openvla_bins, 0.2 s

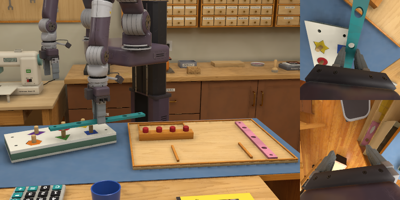R -462 -120 1662, 0 96 27, 59 22 -77, 94. L -179 66 1252, -1 96 27, 47 24 -85, 29. Base. Camera 501, 0 -96 -27

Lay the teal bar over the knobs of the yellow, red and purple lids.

128 128 128 128 128 128 255 91 126 137 128 128 126 1 128 128 128
